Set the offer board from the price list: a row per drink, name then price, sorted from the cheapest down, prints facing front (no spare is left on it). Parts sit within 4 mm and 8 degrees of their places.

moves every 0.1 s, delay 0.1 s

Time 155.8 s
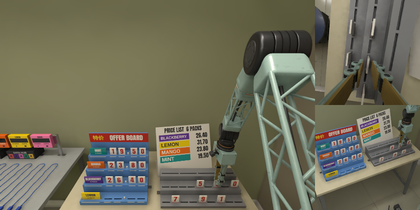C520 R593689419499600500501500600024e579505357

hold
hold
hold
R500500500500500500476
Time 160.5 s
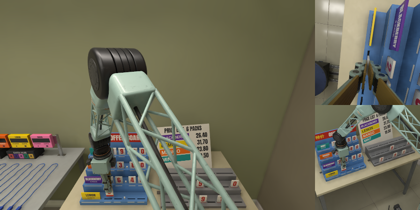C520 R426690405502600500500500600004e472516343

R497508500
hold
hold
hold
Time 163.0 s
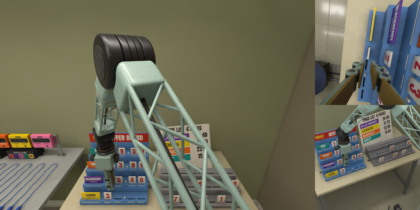C520 R437679405499600501500499600018e481506340

R554499500
R555501499
R554502499
R555503499
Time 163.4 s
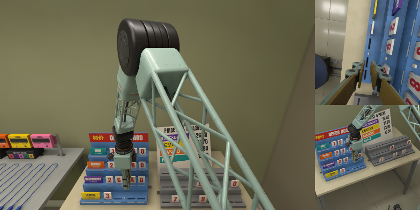C520 R461679405498600501500499600018e496500342

R555502499
R554501499
R554502499
R554503500
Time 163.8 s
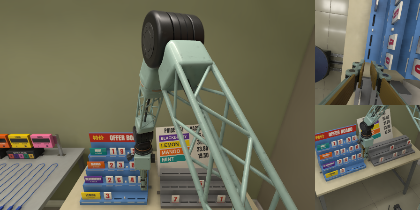C520 R485680404498600501500499600018e510496344

R555503499
R555502499
R554502500500500498506
R554502500
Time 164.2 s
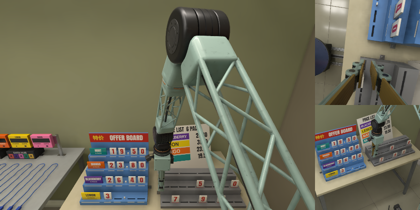C520 R510681403498600501500499600018e525494346

R554502499
R554502499
R555502499
R555503499
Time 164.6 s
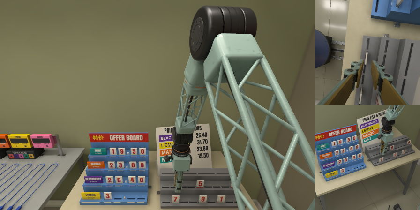C520 R534682403498600501500499600024e540493348

R555504500
R555504500
R554504499
R554505499
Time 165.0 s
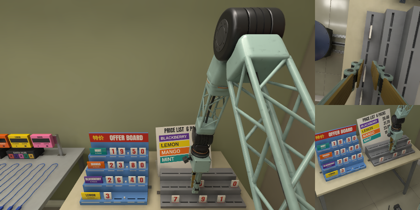C520 R558683402498600500500500600024e556493349

R555508500
R554510500
R552512500
R548514500
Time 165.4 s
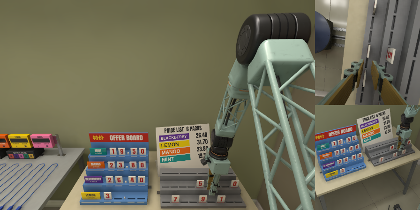C520 R581687402498600500500500600024e572497350

R538519500
R523523500
R511523501
R504519501500500498500
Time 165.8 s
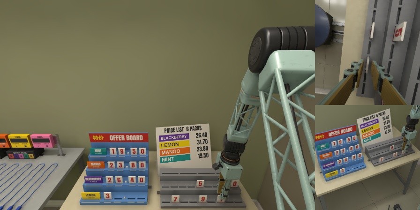C520 R593696401499600500500500600024e581504355

R501512501
R499505500
hold
hold
